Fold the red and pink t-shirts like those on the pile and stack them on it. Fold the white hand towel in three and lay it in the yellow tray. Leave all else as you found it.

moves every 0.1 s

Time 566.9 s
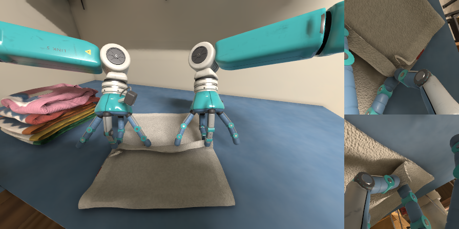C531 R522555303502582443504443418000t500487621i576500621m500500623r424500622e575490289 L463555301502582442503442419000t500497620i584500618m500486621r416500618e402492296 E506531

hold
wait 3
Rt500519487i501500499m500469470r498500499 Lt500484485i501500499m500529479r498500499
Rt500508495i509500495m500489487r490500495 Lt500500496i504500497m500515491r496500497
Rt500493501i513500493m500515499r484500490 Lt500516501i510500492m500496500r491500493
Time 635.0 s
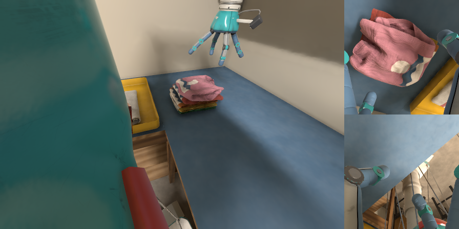C543 R581498189500600500405500470044t500471623i592500612m500529623r404500608e594466121 L539533366496600499502499400109t500561623i592500612m500439623r404500608e470481360 E559543

L530476481500506496500i502500498
L518484488i502500498
L506493496500501499500
hold
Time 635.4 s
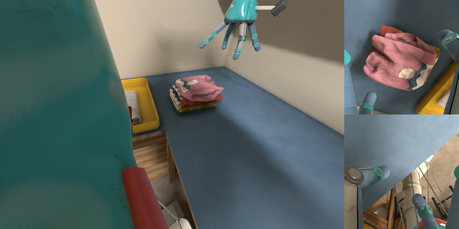C543 R581498189500600500405500470044t500471623i592500612m500529623r404500608e594466121 L548527361500600500496500400109t500561623i590500614m500439623r404500608e476480359 E559543

hold
L499502503500499500500t500496500i506500495m500503500
L500506507500497501500t500488500m500511500
L500508510500496501500
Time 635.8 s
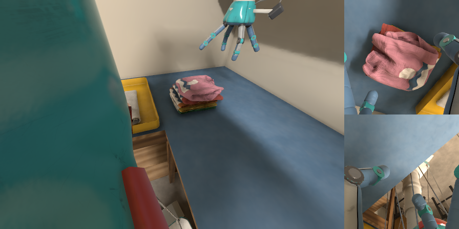C543 R581498189500600500405500470044t500471623i592500612m500529623r404500608e594466121 L548529363499600500499500400096t500554623i594500610m500445624r404500608e477480359 E559543

L500509511500496501500t500492500i503500497m500511500
L499511513500496501500t500496500m500511500
L500513514500495502500t500497500m500511500
L501515515500494502500t500495500m500512500
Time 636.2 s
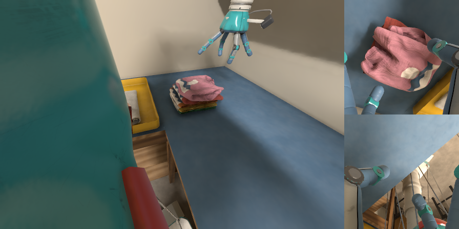C543 R581498189500600500405500470044t500471623i592500612m500529623r404500608e594466121 L548535369497600499506499400078t500548623i593500611m500457623r404500608e478482358 E559543

L501517516500493502500t500493500m500511500
L500520517500493502500t500492500m500505500
L500523517500492502500t500489500m500504500
L501524516500491502500t500493499i502500498m500512497r501500501
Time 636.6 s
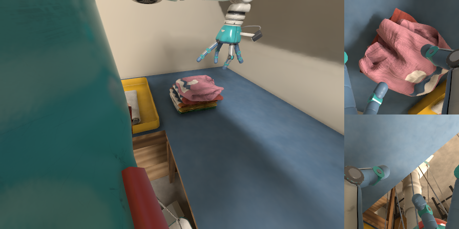C543 R581498189500600500405500470044t500471623i592500612m500529623r404500608e594466121 L548543375494600498516499401062t500539623i593500611m500464624r404500608e482485356 E559543

L501525515500491502500t500497500i503500497m500502500r499500500
L501525513500492502500t500494499m500507498r500500501
L500525511500493503500t500498500m500496501
L500523509501495502500
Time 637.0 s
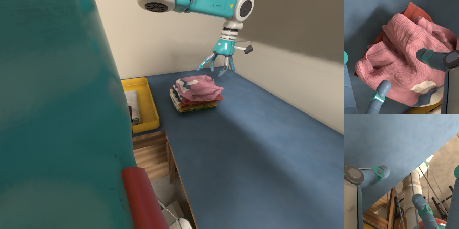C543 R581498189500600500405500470044t500471623i592500612m500529623r404500608e594466121 L548555382490599497529500404050t500533623i593500612m500469623r405500609e490489351 E559543

L499522507501497501500r499500499
L499520505r499500499
L499518504
L499516503
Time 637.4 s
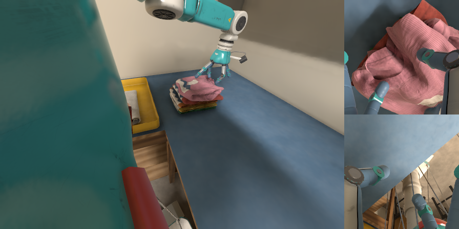C543 R581498189500600500405500470044t500471623i592500612m500529623r404500608e594466121 L548564384490599497530500405053t500533623i593500612m500467623r404500608e495493347 E559543

L500514502
L500512502
L500509502
L499505500
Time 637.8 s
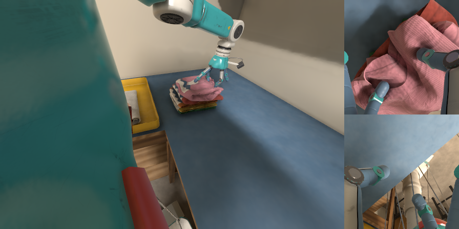C543 R581498189500600500405500470044t500471623i592500612m500529623r404500608e594466121 L548570385490599497530500405053t500533623i593500612m500467623r404500608e500494343 E559543

hold
hold
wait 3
L500498500
L500497500
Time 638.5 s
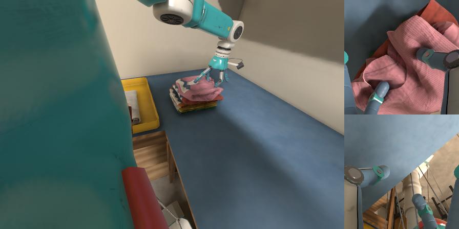C543 R581498189500600500405500470044t500471623i592500612m500529623r404500608e594466121 L548570385490599497530501405053t500533623i593500612m500467623r404500608e500495343 E559543

hold
hold
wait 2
Lt500509500m500491500
L499499499t500517500m500483500
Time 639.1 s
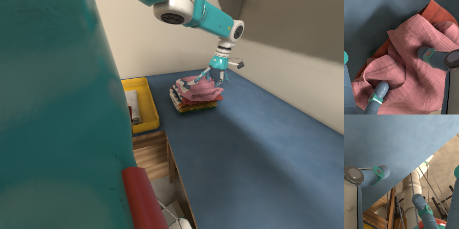C543 R581498189500600500405500470044t500471623i592500612m500529623r404500608e594466121 L548569385490599497530501405056t500535623i593500612m500465623r404500608e501494343 E559543

Lt500524500m500476500
L499499500t500522500m500474499
Lt500515500m500482499
Lt500511499
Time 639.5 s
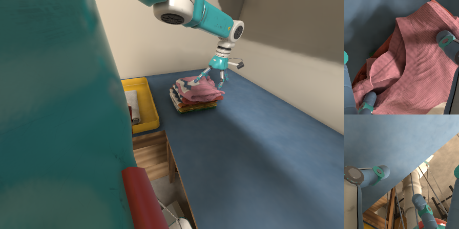C543 R581498189500600500405500470044t500471623i592500612m500529623r404500608e594466121 L548570385490599497530501405109t500560623i593500612m500438623r404500608e501495343 E559543

Lt500508500
Lt500504500m500498500
Lt500501500
Lt500498500
Lt500499500
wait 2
L499500499
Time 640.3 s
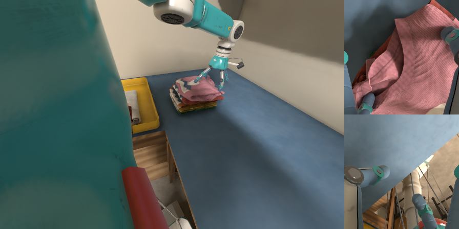C543 R581498189500600500405500470044t500471623i592500612m500529623r404500608e594466121 L548570385490599497530501405118t500566623i593500612m500435623r404500608e501495343 E559543

hold
L500500500
hold
hold
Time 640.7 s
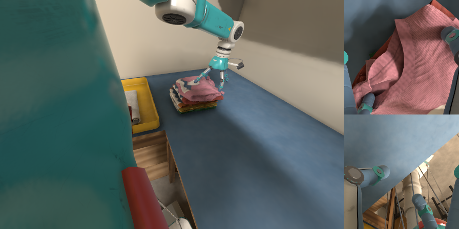C543 R581498189500600500405500470044t500471623i592500612m500529623r404500608e594466121 L549570385490599497531501405118t500566623i593500612m500435623r404500608e502495342 E559543

hold
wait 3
L500499499
hold
L500498500
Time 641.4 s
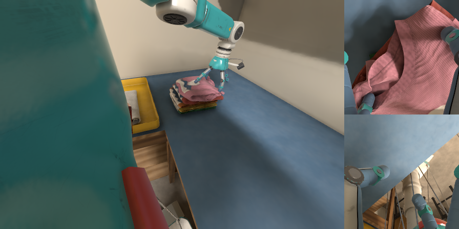C543 R581498189500600500405500470044t500471623i592500612m500529623r404500608e594466121 L549570385490599497530501405118t500566623i593500612m500435623r404500608e502495342 E559543

hold
hold
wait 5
L500492500500500499500
L499484500
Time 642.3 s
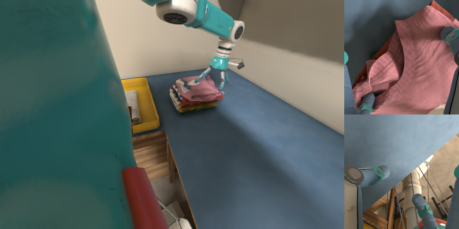C543 R581498189500600500405500470044t500471623i592500612m500529623r404500608e594466121 L549570385490599497530501405118t500566623i593500612m500435623r404500608e501494342 E559543

L499479499500500498500
L499476498500500498500
L499472498500501498500
L499469497500502498500e483492513
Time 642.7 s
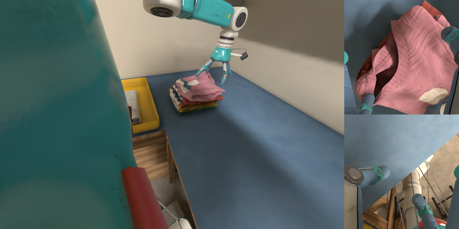C543 R581498189500600500405500470044t500471623i592500612m500529623r404500608e594466121 L549559385493600498530500405118t500566623i593500612m500435623r404500608e493491349 E559543

L499466494500505498500
L498464491500508498500
L498462485500509498500
L498462480500510498500
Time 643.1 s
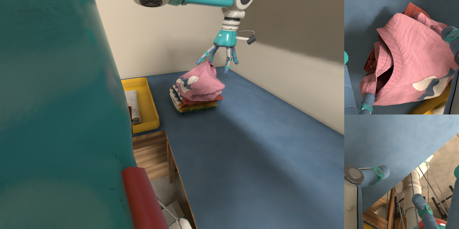C543 R581498189500600500405500470044t500471623i592500612m500529623r404500608e594466121 L549545381495600499520500402118t500566623i593500612m500435623r404500608e485486355 E559543

L498464475500510498500
L497466472500509498500
L497470471500508498500
L497474472500507499500
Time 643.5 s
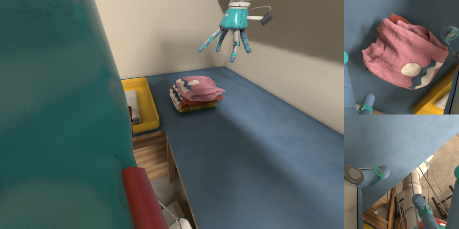C543 R581498189500600500405500470044t500471623i592500612m500529623r404500608e594466121 L548531369498600500506500400118t500566623i593500612m500435623r404500608e478481358 E559543

L498479474499506499500
L498483477499506499500
L498485480500505499500
L498488483500503499500
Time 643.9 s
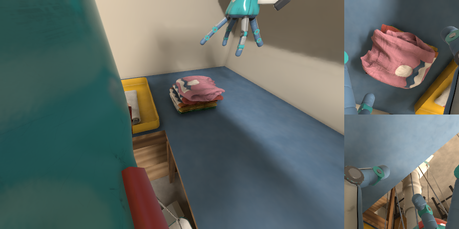C543 R581498189500600500405500470044t500471623i592500612m500529623r404500608e594466121 L548524359500600500498500400118t500566623i593500612m500435623r404500608e476478359 E559543

L499493490
L499497496500501500500
hold
hold
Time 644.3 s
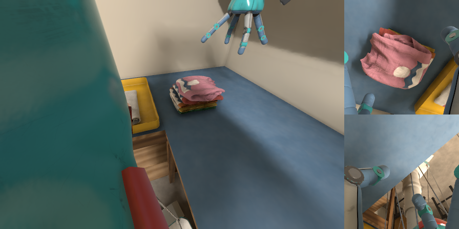C543 R581498189500600500405500470044t500471623i592500612m500529623r404500608e594466121 L547522357500600500496500400118t500566623i593500612m500435623r404500608e476478359 E559543

Rt500496500m500504500 L499497496500499500500t500504500m500495500
Rt500487500m500512500 L498494492t500507500m500493500
Rt500480500m500520500 L497492488500498500500
Rt500475500m500526500 L497492486500497500500
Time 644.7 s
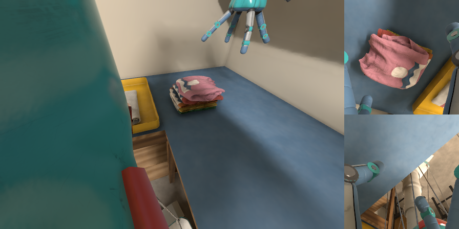C543 R581498189500600500405500470058t500464623i592500612m500535624r404500608e594466121 L547521355500600500497500400126t500571623i593500612m500429623r404500608e476477359 E559543

Rt500475500m500528499 L496490483500497500500
Rt500475500m500526499 L496489480500497500500
Rt500482499m500518499 L496487477500496500500
Rt500491499 L495486475500496500500e501489501
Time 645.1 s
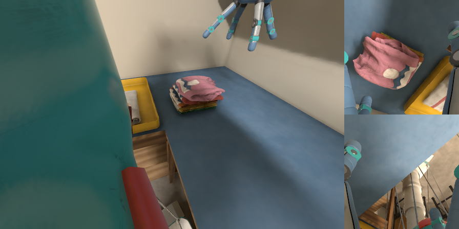C543 R581498189500600500405500470126t500430623i592500612m500570623r404500608e594466121 L546516346500600500503500400126t500573623i593500612m500427623r404500608e477476359 E559543

L495486474500496500500e501488501
L495486475500496500500e503488500
L495487476500496500500e503487500
L495488479500496500500e505489499
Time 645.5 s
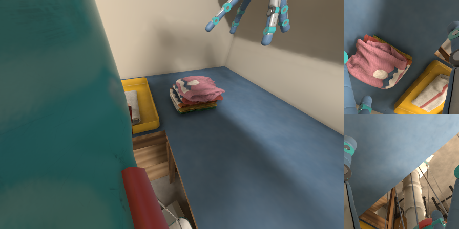C543 R581498189500600500405500470126t500427623i592500612m500573623r404500608e594466121 L544511335500600500509500400126t500573623i593500612m500427623r404500608e478471359 E559543

L496490482500497500500e504493499
L497491484500498500500
L497493487500498500500
L498494490
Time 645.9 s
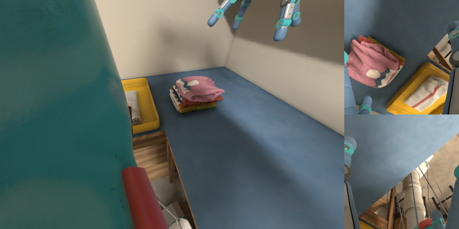C543 R581499189500600500405500470126t500427623i592500612m500573623r404500608e594466121 L543508328500600500513500401126t500573623i593500612m500427623r404500608e480469359 E559543

L499495494500499500500
hold
hold
L499499500
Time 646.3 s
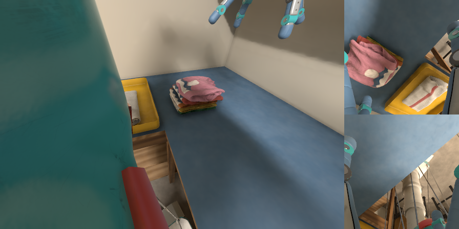C543 R581499189500600500405500470126t500427623i592500612m500573623r404500608e594466121 L543507327500600500514500401126t500573623i593500612m500427623r404500608e480468359 E559543

hold
hold
hold
hold
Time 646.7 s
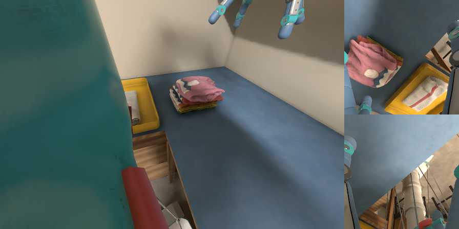C543 R581499189500600500405500470126t500427623i592500612m500573623r404500608e594466121 L543507327500600500514500401126t500573623i593500611m500427623r404500608e480468359 E559543

hold
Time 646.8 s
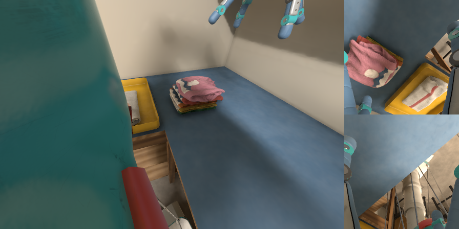C543 R581499189500600500405500470126t500427623i592500612m500573623r404500608e594466121 L543507327500600500514500401126t500573623i593500611m500427623r404500608e480468359 E559543

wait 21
Li503500497
done
